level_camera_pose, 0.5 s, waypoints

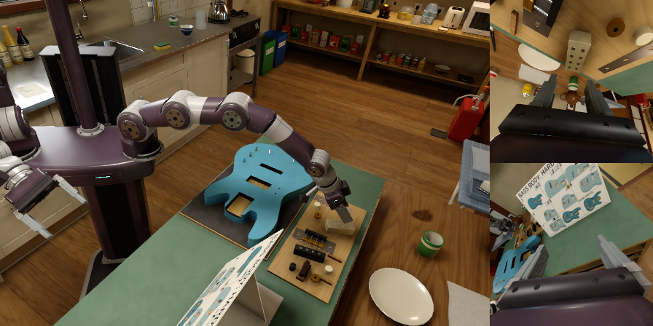R -393 595 520, 79 49 -37, -58 37 -73, 94. L 368 733 712, 57 82 -4, 6 0 100, 54. Base. Camera 1684, 4 61 79, 100 -6 0
R402649380579549463442537427094 L592683428557582496506500600054 B500500500

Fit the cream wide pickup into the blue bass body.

L593697429557582496506500600054
